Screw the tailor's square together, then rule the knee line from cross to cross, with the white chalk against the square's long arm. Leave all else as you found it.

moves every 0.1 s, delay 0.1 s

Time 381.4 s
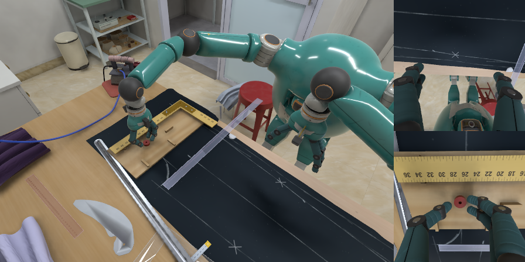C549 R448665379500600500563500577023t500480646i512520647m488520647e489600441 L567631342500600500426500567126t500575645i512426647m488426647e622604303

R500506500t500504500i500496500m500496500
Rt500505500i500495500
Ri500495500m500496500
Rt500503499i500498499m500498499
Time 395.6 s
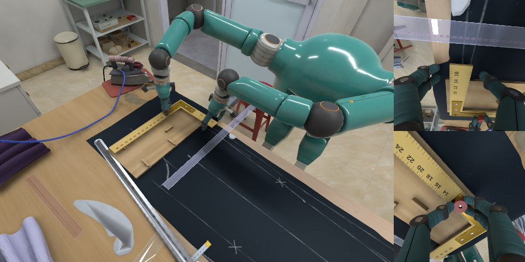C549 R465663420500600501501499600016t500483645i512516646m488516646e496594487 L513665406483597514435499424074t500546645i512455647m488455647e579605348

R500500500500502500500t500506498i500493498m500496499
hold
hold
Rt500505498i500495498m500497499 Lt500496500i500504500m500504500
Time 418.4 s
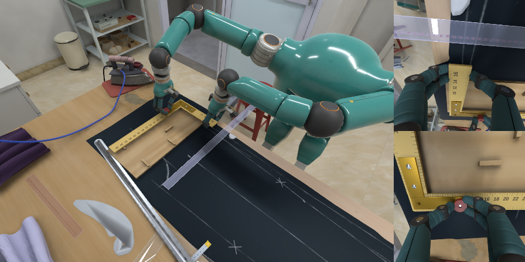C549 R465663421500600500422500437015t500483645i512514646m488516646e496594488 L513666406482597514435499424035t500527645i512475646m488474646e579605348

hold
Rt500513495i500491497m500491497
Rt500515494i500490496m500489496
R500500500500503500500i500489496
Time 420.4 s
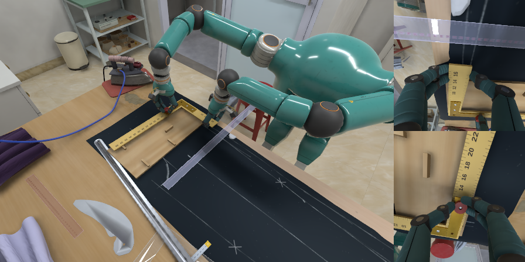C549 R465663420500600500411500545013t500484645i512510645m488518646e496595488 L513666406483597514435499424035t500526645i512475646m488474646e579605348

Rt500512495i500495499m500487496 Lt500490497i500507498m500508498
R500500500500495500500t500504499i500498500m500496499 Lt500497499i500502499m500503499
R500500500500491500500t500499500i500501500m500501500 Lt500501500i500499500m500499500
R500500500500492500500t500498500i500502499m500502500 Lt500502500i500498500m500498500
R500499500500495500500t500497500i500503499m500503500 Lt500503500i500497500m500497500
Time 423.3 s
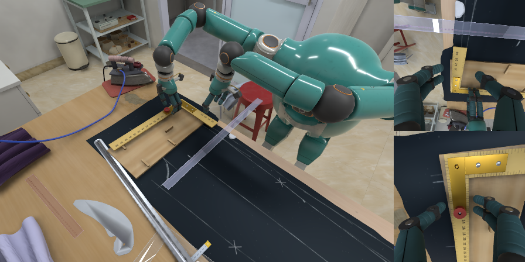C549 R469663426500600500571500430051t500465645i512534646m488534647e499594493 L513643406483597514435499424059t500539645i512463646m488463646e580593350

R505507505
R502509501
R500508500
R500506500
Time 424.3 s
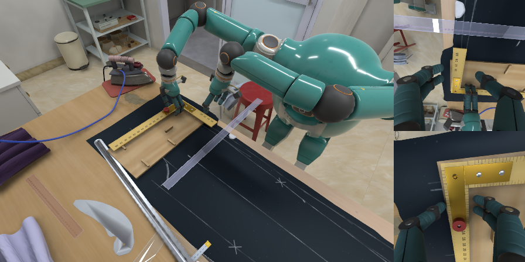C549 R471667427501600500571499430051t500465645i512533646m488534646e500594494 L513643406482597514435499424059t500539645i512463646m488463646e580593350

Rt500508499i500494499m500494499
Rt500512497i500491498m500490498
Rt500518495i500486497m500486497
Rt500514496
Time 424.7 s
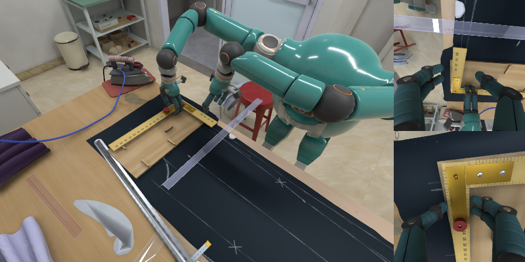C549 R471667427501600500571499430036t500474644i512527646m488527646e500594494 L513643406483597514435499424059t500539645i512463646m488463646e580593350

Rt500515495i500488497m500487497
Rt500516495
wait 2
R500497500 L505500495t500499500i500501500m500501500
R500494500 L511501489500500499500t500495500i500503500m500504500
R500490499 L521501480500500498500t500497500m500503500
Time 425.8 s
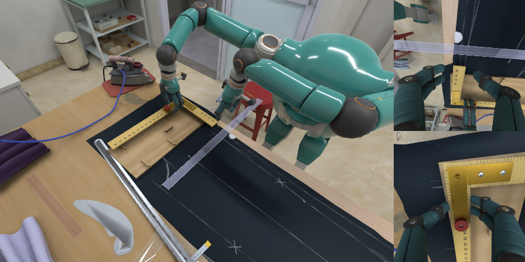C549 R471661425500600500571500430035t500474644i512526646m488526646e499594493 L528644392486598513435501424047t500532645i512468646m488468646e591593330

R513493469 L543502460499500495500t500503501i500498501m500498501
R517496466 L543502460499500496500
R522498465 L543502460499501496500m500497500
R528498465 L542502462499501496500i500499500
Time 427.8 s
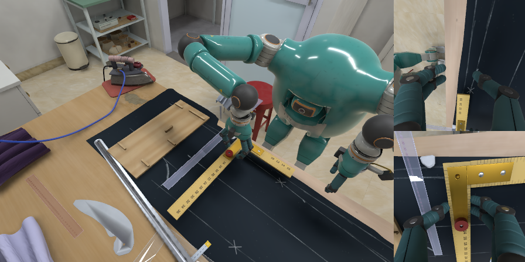C549 R534659362500600500574500433035t500475644i512526646m488526646e494597423 L598647327506600506434508425050t500534646i512467647m488467646e665595298

R532501481
R533501480
R533501480t500514496i500487497m500486496
R529501482e518499474
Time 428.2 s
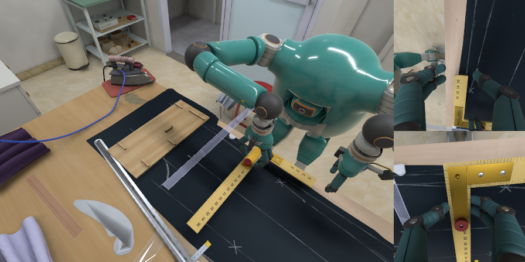C549 R548660353500600500574500433035t500475644i512526646m488526646e502598409 L598647328506600506434508425050t500534646i512467647m488467646e665595298

R524500485e516496480
R517500490
R511500494
R505500497
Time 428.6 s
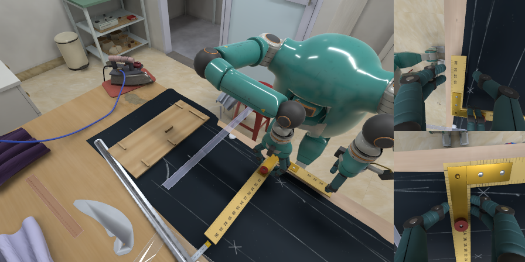C549 R558661347500600500574500433035t500474644i512526646m488526646e508598402 L598647328506600506434508425050t500534646i512467647m488467646e665595298

hold
hold
R500499500
hold
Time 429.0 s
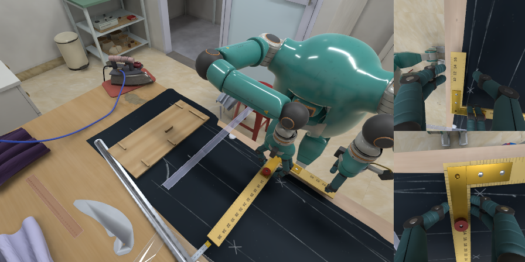C549 R558661347500600500574500433035t500474645i512526646m488526646e508598402 L598647328506600506434508425050t500534646i512467647m488467646e665595298

hold
R502501500500500499500
R505502500
R508504501500500498500
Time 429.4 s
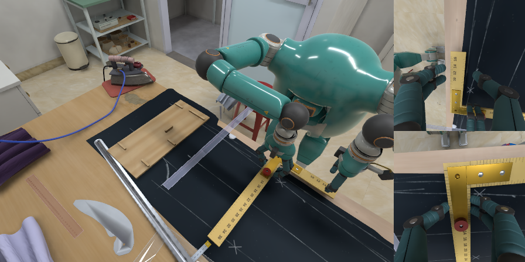C549 R559661347501600500574499433035t500474645i512526646m488526646e508598401 L598647328506600506434508425050t500534646i512467647m488467646e665595298

R511505501501500498500
R513506501501500497500
R514507500
R513507500500500497500
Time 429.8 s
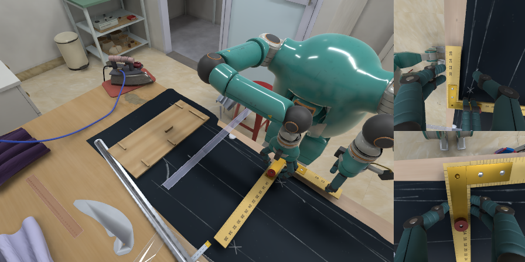C549 R565664347504600501574498433035t500474645i512526646m488526646e510600399 L598647328506600506434508425050t500534646i512467647m488467646e665595298

R511506501
R506506501500500498500
R503506500
R501506499
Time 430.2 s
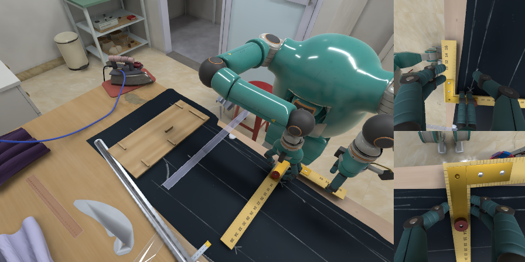C549 R568667347506600502574497433035t500474645i512526646m488526646e510603398 L598647328506600506434508425050t500534646i512467647m488467646e665595298

R500505500
R500504500
R500502500
hold
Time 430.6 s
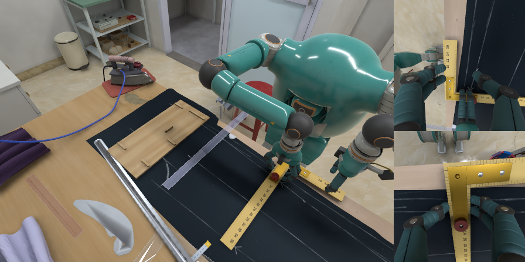C549 R568669347506600502574497433035t500474645i512526646m488526646e510604397 L598647328506600506434508425050t500534646i512467647m488467646e665595298

hold
hold
hold
R500500500500501500500
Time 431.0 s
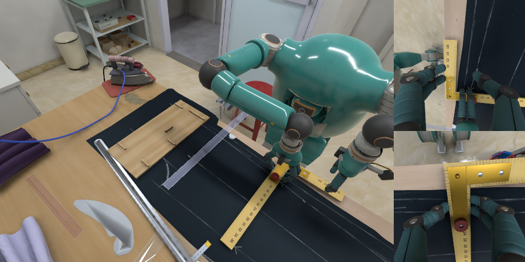C549 R568669347506600502574497433035t500474645i512526646m488526646e510604397 L598647328506600506434508425050t500534646i512467647m488467646e665595298

hold
hold
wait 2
Rt500507498i500493498m500493498
Rt500501500i500499500m500499500
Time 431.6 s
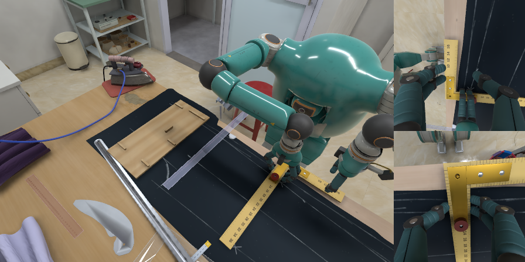C549 R568669347506600502574497432035t500474645i512526646m488526646e511604397 L598647328506600506434508425050t500534646i512467647m488467646e665595298

Rt500499500i500502500m500502500
Rt500498500i500503500m500503500
Rt500497500i500504500m500504500
Rt500493500i500507500m500507500
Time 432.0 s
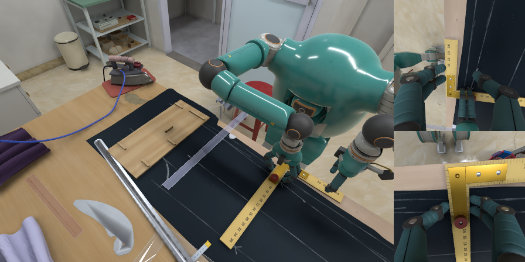C549 R568669347506600502574497432039t500472645i512528647m488528646e511604397 L598647328506600506434508425050t500534646i512467647m488467646e665595298

Rt500493500i500506500
hold
hold
hold
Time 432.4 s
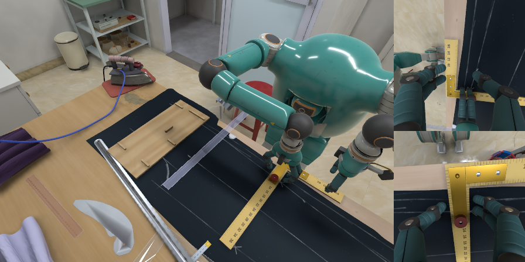C549 R568669347506600502574497432052t500465645i512534646m488534646e510604397 L598647328506600506434508425050t500534646i512467647m488467646e665595298

hold
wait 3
R501495500
R501488500
R500481500
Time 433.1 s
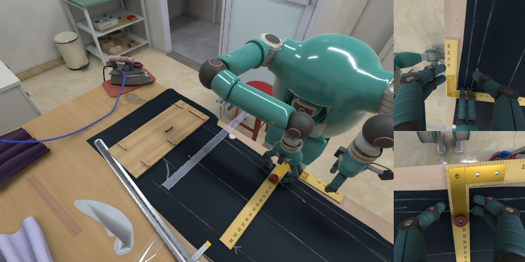C549 R568667347507600502573496432053t500465645i512534646m488534646e511603398 L598647328506600506434508425050t500534646i512467647m488467646e665595298

R499474500
R500473500
R500480500e502485502
R500488500e502489501
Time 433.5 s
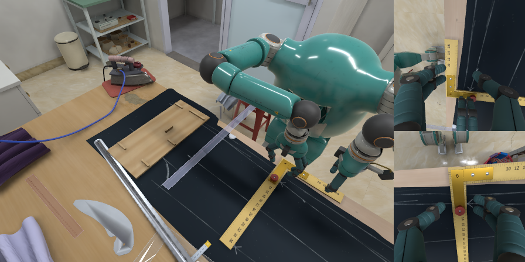C549 R568657347506600502573497432053t500465645i512534646m488534646e511597398 L598647328506600506434508425050t500534646i512467647m488467646e665595298

Re501497500
hold
R500500500
hold
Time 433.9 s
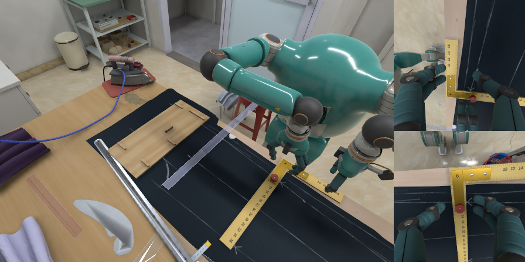C549 R568655347506600502573497432053t500465645i512534646m488534646e511596399 L598647328506600506434508425050t500534646i512467647m488467646e665595298

Rt500497502i500503501m500503501
Rt500488504i500512503m500512503
Rt500476504i500524503m500525503
Rt500467500i500533500m500529501
Rt500475498i500524498m500527498
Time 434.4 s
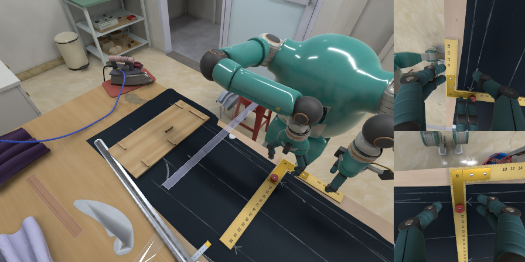C549 R568656347506600502573497432098t500442649i512557650m488557650e511596399 L598647328506600506434508425050t500534646i512467647m488467646e665595298

Ri500517497m500517497
Rt500493498
Rt500496498
Ri500501499
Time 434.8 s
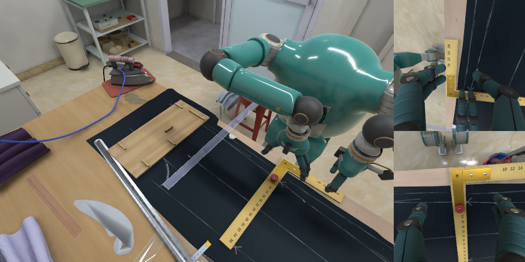C549 R568656347506600502573497432126t500427647i512574647m488573647e511596399 L598647328506600506434508425050t500534646i512467647m488467646e665595298

R499500502500501500500t500507499i500492499m500492499 L500501500
R496500504500503500500t500512500i500488500m500489500 L500503500
R492501509501507501500t500512500i500489500m500490500 L500507501
R487502516501512501500t500509500i500489500m500490500 L500511501
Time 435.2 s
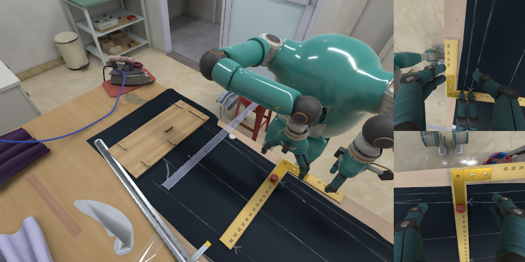C549 R567656349506600502571497430112t500435646i512564647m488564647e510596400 L598648328505600506434508425050t500534646i512467647m488467646e665596298

R482503522500516501500t500506500i500489500m500490500 L500515501500501500500
R479503525500518501500t500505500i500489500m500490500 L499517501
R478503528500520501500t500505500i500489500m500490500 L499518502
R477503529501521501500t500506499i500489497m500489499e482494531 L500519501
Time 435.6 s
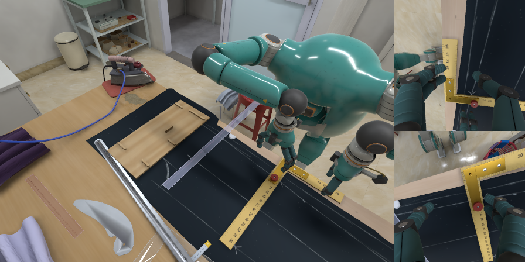C549 R559657358505600501552498414092t500443646i512552647m488553647e501595411 L598654328506600506433508426050t500534646i512467647m488467646e664599297

R476503529501522501500t500507500i500489493m500489496 L500519501
R477503528501521502500t500508500i500488487m500489490 L500518501500501500500
R478504527501520502500t500509498i500488487m500487485 L500515501
R478503527500520501500t500509494i500489491m500489488 L500510500
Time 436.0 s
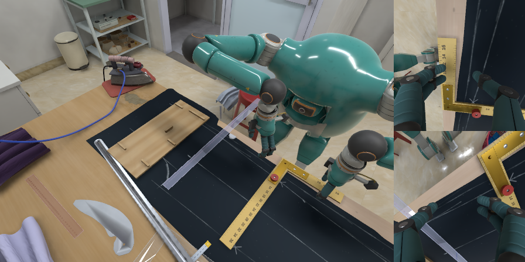C549 R548658372503600500518500402064t500453645i512534635m488535638e494594426 L598663329506600506433508427050t500534646i512467647m488467646e664602297

R478503527500520501500t500509491i500490496m500490493 L500507500
R477503528501521502500t500510488m500492498 L500505501
R478504526501520501500t500511489i500495499m500494499 L500504500
R482505522501516501500t500509492e496497529 L500504500
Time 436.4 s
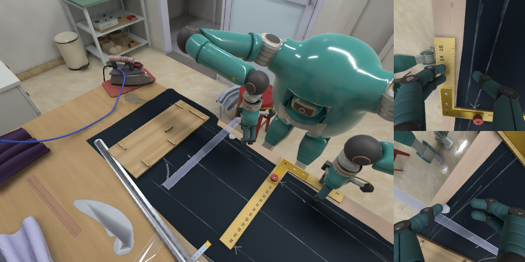C549 R539659383501600500491500400043t500465635i512525631m488526631e490594441 L598665329506600506433508427050t500534646i512467647m488467646e664603297

R487507516501511501500t500507497 L500504500
R492507509500507501500t500505499 L500504500
R496506505500504500500t500494504i500499500m500499500 L500503500
R499504502t500503500i500499500 L500502500
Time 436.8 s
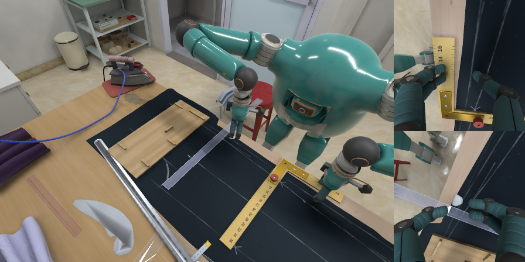C549 R534662389500600500476500403033t500473629i512523631m488523631e489594448 L598667329506600506433508427050t500534646i512467647m488467646e663604296

R500503500i500501500
Ri500501500 L500501500
hold
hold
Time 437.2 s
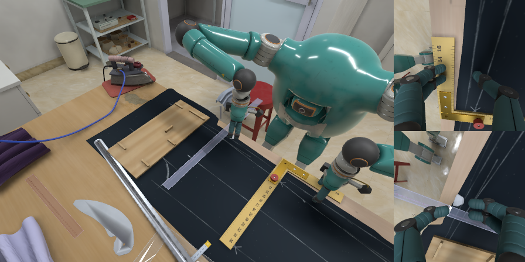C549 R534663389500600500475500403030t500476629i512523631m488523631e489594448 L598667329506600506433508427050t500534646i512467647m488467646e663604296

R500502500
R500504500
R501508500
R501511499 Lt500500499
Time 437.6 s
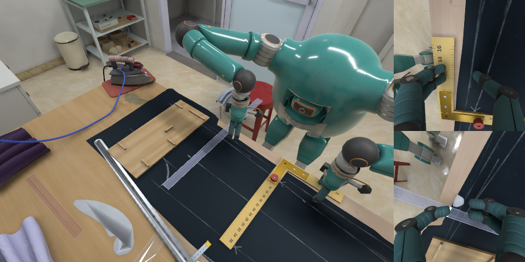C549 R534665389500600500475500403030t500476629i512523631m488523631e489595447 L598667329506600506433508427050t500534646i512467647m488467646e663604296

R501513499
R501514500
R501513500
R501510500
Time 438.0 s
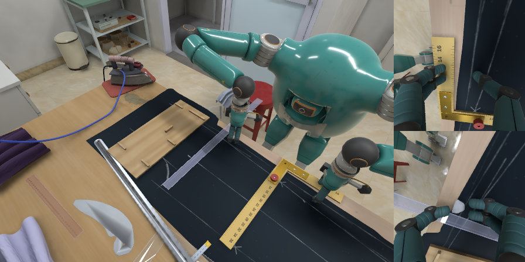C549 R535671389500600501475501403030t500476629i512523631m488523631e488598446 L598667329506600506433509427050t500534645i512467646m488467646e663604296

R500508500 Lt500500501
R500506499
R500505499
R500503500
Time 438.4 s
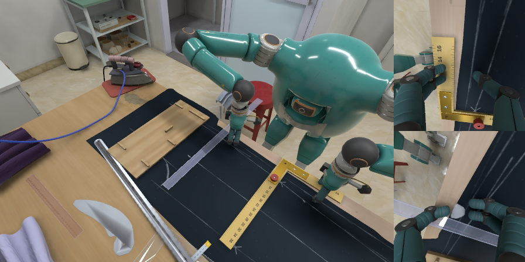C549 R535674389500600500475500403030t500476629i512523630m488523630e488600445 L598667329506600506433508427050t500534646i512467647m488467646e663604296

hold
Rm500501500
hold
Ri500500501
Rt500503500i500496501m500496501
Rt500511500i500488500m500489500
Rt500501500i500499500m500499500
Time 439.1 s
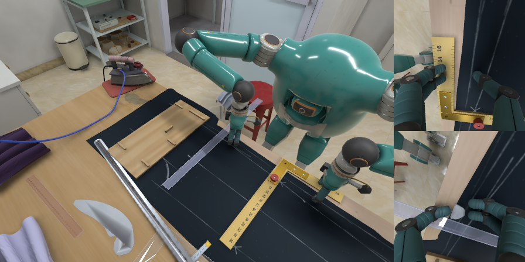C549 R535674389500600500475500403023t500480629i512520631m488519631e488600445 L598667329506600506433508427050t500534646i512467647m488467646e663604296

Rt500502499i500499499m500499499
Rt500501500i500495500m500495500
Ri500496501m500496501
Rt500503501i500496501m500496501
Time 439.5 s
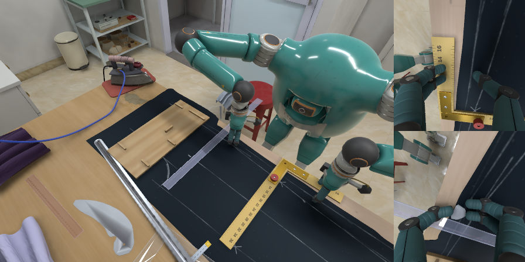C549 R535674389500600500475500403016t500482629i512516630m488516630e488600445 L598667329506600506433508427050t500534646i512467647m488467646e663604296

Rt500499500m500500501 Lt500500499
Rt500502499i500498499m500498499
Rt500503498i500497499m500497499
hold
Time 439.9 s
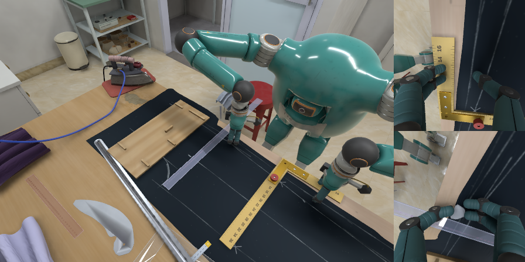C549 R535674389500600500475500403014t500483629i512514630m488515630e488600445 L598667329506600506433508427050t500534645i512467646m488467646e663604296

Rm500497499 Lt500500501i500500501
Rm500496499
hold
Rt500503499
Ri500499500
hold
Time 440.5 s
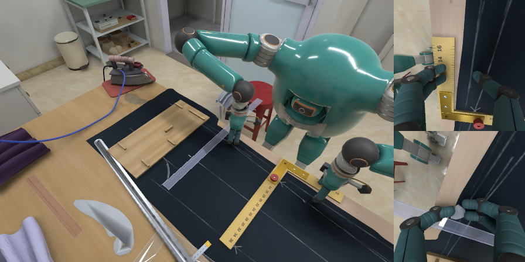C549 R535674389500600500475500403012t500484629i512512630m488515630e488600445 L598667329506600506433509427050t500534646i512467647m488467646e663604296

Li500499500
R500500500
R500497500
R500494500
R500492500t500504498i500499499m500495498 Lt500500499
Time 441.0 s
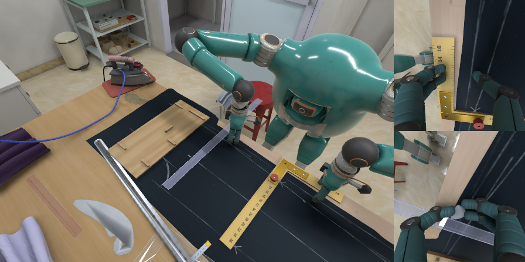C549 R535673389500600501475501403012t500485629i512512630m488515631e488599445 L598667329506600506433508427050t500534646i512467647m488467646e663604296

R500491500
R500492499 Li500499500
R500494499t500505497i500498499m500493497
R500497500 Lt500500501
